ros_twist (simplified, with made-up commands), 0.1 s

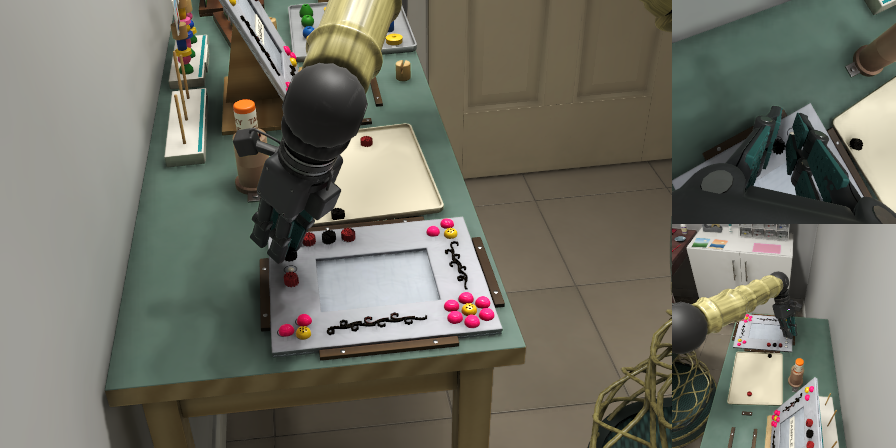R 691 195 877, 37 -21 -91, -47 -88 1, 18. Camera 409 1018 1510, 20 -79 -58, -98 -20 -6

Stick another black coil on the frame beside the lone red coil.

twist: {linear: {x: 0.007, y: -0.001, z: -0.022}, angular: {x: 0.00, y: 0.00, z: 0.00}}
gripper: {position: 0.015}
